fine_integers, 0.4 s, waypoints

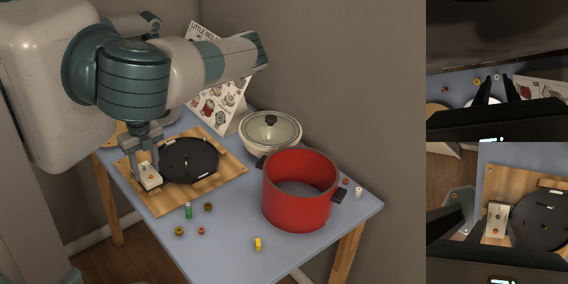R 336 70 48, 0 0 -100, 95 -33 0, 55. L 747 415 63, 4 13 -99, 95 -33 0, 33. Base. Camera -306 -674 961, 62 46 -64, 58 -81 -2
33561,6957,4757,-25580,-18234,-44,5532,74705,41520,6317,-24879,-17717,-1726,3339,0,0,0

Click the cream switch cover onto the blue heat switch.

33480,6922,4777,-25581,-18236,-13,6632,74688,41517,6217,-24868,-17716,-1725,3339,17,-14,2
